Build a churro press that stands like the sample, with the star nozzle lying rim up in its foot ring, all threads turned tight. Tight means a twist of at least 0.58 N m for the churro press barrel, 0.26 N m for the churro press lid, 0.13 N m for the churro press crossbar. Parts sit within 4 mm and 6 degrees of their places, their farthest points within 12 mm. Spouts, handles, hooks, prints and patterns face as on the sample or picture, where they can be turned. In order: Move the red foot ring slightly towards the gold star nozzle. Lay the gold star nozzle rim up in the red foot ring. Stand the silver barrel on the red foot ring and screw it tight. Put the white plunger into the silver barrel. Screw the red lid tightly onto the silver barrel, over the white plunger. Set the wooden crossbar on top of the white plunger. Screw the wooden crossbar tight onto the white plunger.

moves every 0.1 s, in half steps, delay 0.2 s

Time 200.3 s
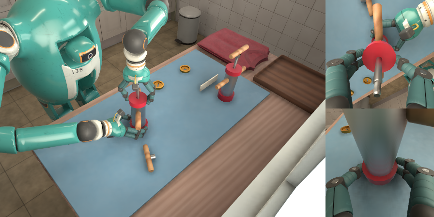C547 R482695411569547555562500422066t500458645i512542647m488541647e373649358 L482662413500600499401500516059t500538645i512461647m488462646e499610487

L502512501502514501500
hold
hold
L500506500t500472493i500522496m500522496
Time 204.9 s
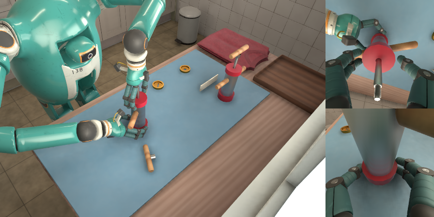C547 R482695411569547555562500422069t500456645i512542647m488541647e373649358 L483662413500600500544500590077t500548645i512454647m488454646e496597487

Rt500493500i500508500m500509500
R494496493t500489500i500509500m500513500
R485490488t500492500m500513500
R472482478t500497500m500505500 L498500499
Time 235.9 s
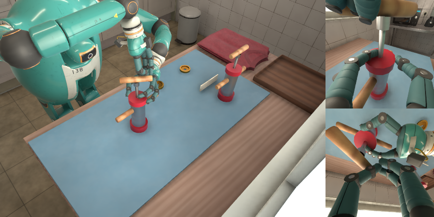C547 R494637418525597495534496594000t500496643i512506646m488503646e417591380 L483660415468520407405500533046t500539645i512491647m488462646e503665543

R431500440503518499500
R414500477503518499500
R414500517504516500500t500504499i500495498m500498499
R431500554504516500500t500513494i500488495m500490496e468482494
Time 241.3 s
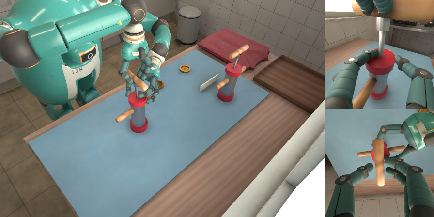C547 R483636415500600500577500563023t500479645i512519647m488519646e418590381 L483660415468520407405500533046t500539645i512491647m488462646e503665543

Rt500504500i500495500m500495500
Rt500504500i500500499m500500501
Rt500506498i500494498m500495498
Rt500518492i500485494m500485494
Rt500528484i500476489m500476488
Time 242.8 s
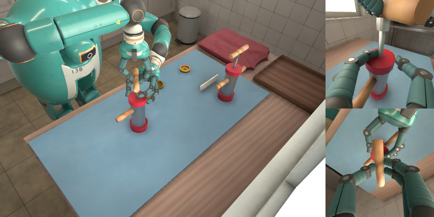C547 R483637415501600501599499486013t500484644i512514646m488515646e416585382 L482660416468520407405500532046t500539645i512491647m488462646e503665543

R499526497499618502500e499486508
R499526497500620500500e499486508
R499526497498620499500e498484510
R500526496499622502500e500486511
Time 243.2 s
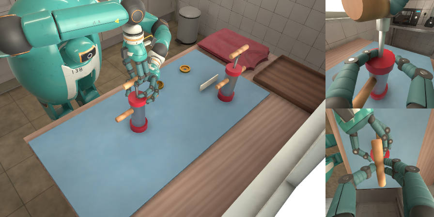C547 R482637415501600500552500415013t500485644i512514645m488516646e414580384 L482660415468520407405500533046t500539645i512491647m488462646e503665543

R500526496499620502500e500488511
R498522495500620500500e499484513
R498510495498622499500e495476517
R498500495499610502500e498476521 Lt500474494i500525486m500525496
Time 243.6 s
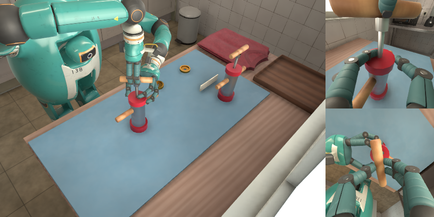C547 R483637415501600500467501405013t500485644i512514645m488516646e413575388 L482660415468520408406500533046t500538645i512490648m488461646e503664543

R500498496500566500500
R498500495498524499500
R497500497
R499500497
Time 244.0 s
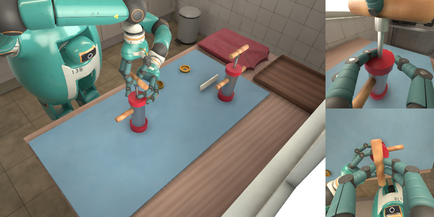C547 R483637415501600500419501442013t500485644i512514646m488515646e413572390 L482660415467520408406500533046t500538645i512491649m488460646e503664543

Rt500521490i500482493m500482493
Rt500506497i500495498m500495498 Li500525484
Rt500499500i500501500m500501500
Rt500498500i500502500m500502500
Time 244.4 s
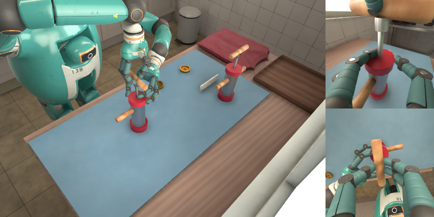C547 R483637415501600499418500442014t500483644i512514646m488516646e413572390 L482660415467521408406500533045t500538645i512491649m488460646e503664543

Rt500498500i500504500m500503500
Rt500498500i500506500m500505500
Rt500494500i500508500m500507500
Rt500493500i500507500
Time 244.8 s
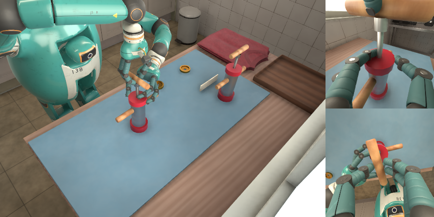C547 R482636415501600499418500443022t500479645i512517646m488519646e413572390 L482660415468521408406500533046t500538645i512490649m488460646e503664543

Rt500493500
Rt500498500
R500500500t500501500
R500494500
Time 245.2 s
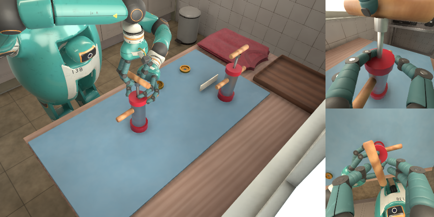C547 R482636415501600499418500443035t500472645i512524646m488525646e413572390 L483660416468520407405500533046t500538645i512491649m488461646e503664543

R500486500
R502480501 Li500526483
R502476501
R500478500
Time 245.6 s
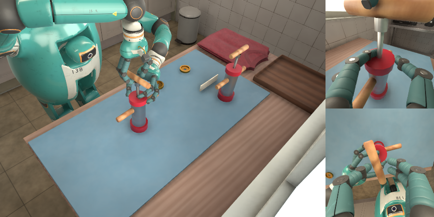C547 R482634415500600499418500443034t500473645i512524646m488525646e412571391 L483660415468520407405500533045t500538645i512491648m488461646e503664543

R500484500
hold
hold
hold
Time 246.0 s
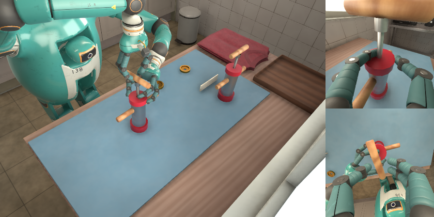C547 R482630415501600499418500443034t500474645i512524646m488525646e412570392 L483660415468520407405500533045t500538645i512491648m488461646e503664543

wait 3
R500502500
hold
hold
Li500527482m500524496
R501502498502490501500
R501502498502476501500
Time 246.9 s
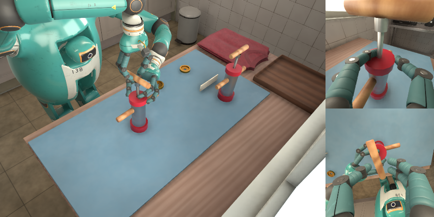C547 R482630415500600499418500443034t500474645i512524646m488525646e412570391 L483660415468520407405500533045t500538645i512491648m488461646e503664543

R502500501499456502500
R501500503499434502500
R501502503501416503500e506514491
R502502501501406503500
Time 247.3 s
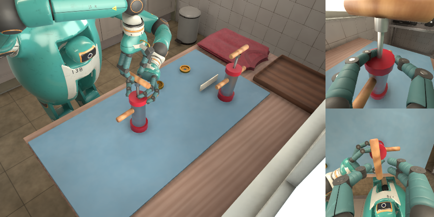C547 R483630415500600500441500419034t500474645i512524646m488525646e413573390 L483660415468520407405500533045t500538645i512491648m488461646e503664543

R502500501501400503500
R502502501501400503500
R502502501501400503500e508518490
R502502501501400503500
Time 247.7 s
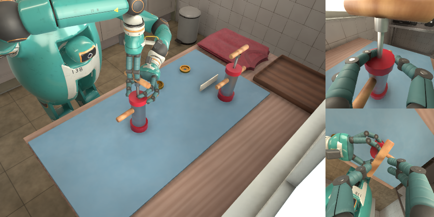C547 R483630415500600500510500401034t500474645i512524646m488525646e415577387 L483660415468520407405500533045t500538645i512491648m488461646e503664543

R502502501501400503500
R501500503501400503500e506514496
R503502503501398503500
R503500503501398503500
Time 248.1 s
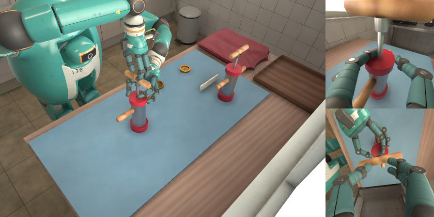C547 R483631415500600500575500434034t500474645i512524646m488525646e416581385 L483660415468520407405500533045t500538645i512491648m488461646e503664543

R502506501501400503500 Li500528481m500524497
R502502501501400503500e505516493
R502502501501400503500
R502502501501402503500
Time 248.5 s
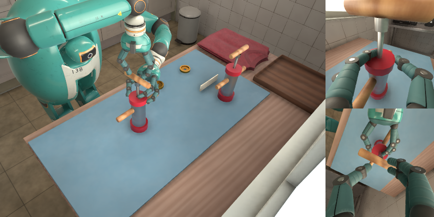C547 R483631416500600500600500505034t500474645i512524646m488525646e418585384 L483660415468520407405500533045t500538645i512491648m488461646e503664543

R501506503502412501500e504512495
R502512501500426500500
R500518500500450500500
R500522500499470502500
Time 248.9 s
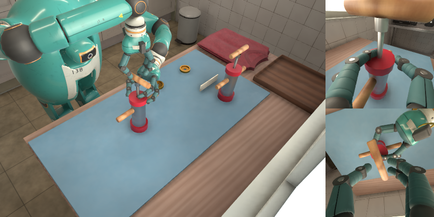C547 R484632416501600500576500565034t500474645i512524646m488525646e419588383 L483660415468520407405500532045t500538645i512491648m488461646e503664543

R500518500500486500500
R500514500
hold
R500502500
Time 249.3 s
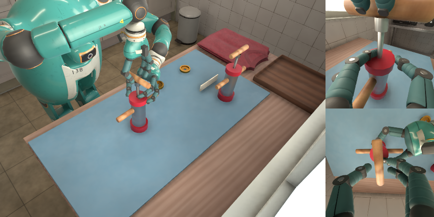C547 R484636416501600500566500575034t500474645i512524646m488525646e419591382 L483660415468520407405500532045t500538645i512491648m488461646e503664543

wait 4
Li500529480
hold
hold
Rt500504500i500496500m500495500
hold
Ri500496500
Rt500503500i500496500m500495500
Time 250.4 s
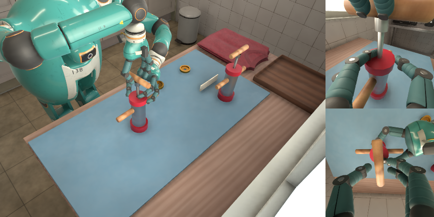C547 R484636416501600500566500575030t500475645i512523646m488523646e419591382 L483660415468520407405500532045t500538645i512491648m488461646e503664543

Rt500503500i500496500m500495500
Rt500503500i500496500
Rt500503500i500496500m500495500
Rt500503500i500496500m500495500
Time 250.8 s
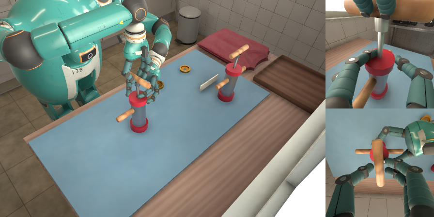C547 R484636416501600500566500575021t500479645i512518646m488517646e419591382 L483660415468520407405500532045t500538645i512491648m488461646e503664543

Rt500499501i500496501m500501500
Ri500499500m500501499
R500500500t500512496i500492497m500490496
Rt500524489i500483492m500480492
Rt500532482i500476488m500474488
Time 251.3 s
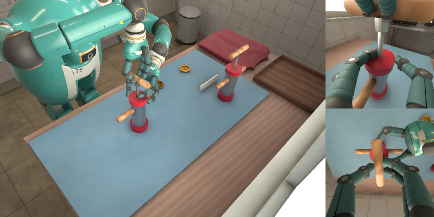C547 R484636416501600500566500575018t500480646i512515647m488516646e419591382 L483660415468520407405500532045t500538645i512491648m488461646e503664543

hold
R500508500500508500500
R500522500500520500500m500475488
R500528500500546500500
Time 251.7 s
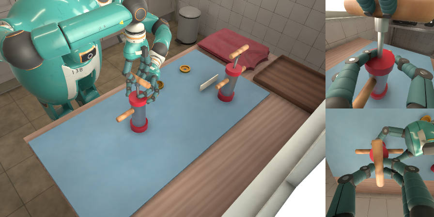C547 R484636416501600500567500574013t500483644i512513646m488514646e419591381 L483660415468520407405500533045t500538645i512491648m488461646e503664543

R501528498499580502500e499496502
R501526498499602502500e500492504
R500526500500608500500e499494502
R500526500500610500500e499492502
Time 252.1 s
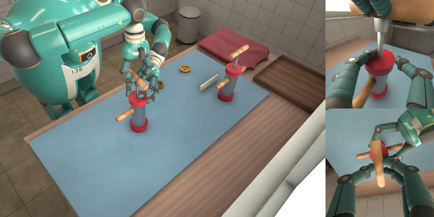C547 R484637416501600499592499539013t500483644i512512645m488514646e418589382 L482660415468521408406500533045t500538645i512491648m488460646e503664543

R500526500500612500500e499490504
R500526500500612500500e499492504
R500526500500612500500e498490506 Lt500476496i500529479m500527497
R498526499499612502500e500490506
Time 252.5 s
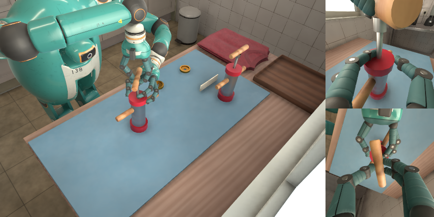C547 R484637416501600499592498460013t500483643i512513645m488515646e417585384 L482660416467521408406500533045t500537644i512491648m488459646e503664543

R498526499502612501500e500488506
R500526500502612501500
R500526500500612500500
R500526500500612500500
